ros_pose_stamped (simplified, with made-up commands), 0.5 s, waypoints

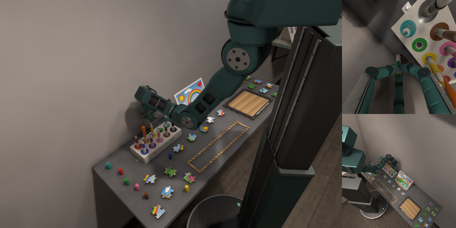R 463 -313 108, 15 -14 -98, 32 94 -8, 6, tips 0 -12 151, 9 5 152, -10 6 152. Base. Camera 204 564 873, 12 -76 -64, -99 -11 -7
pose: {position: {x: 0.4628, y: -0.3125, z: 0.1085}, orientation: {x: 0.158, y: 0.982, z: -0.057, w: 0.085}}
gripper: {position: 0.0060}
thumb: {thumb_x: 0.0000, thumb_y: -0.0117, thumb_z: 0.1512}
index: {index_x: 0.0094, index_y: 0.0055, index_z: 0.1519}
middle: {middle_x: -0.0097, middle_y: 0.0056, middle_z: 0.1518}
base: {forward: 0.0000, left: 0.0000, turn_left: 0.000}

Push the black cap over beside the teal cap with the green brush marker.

pose: {position: {x: 0.4802, y: -0.2884, z: 0.1099}, orientation: {x: 0.156, y: 0.985, z: -0.040, w: 0.059}}
gripper: {position: 0.0000}
thumb: {thumb_x: 0.0000, thumb_y: -0.0003, thumb_z: 0.1453}
index: {index_x: -0.0038, index_y: -0.0039, index_z: 0.1431}
middle: {middle_x: 0.0035, middle_y: -0.0037, middle_z: 0.1431}
base: {forward: 0.0003, left: 0.0000, turn_left: 0.000}
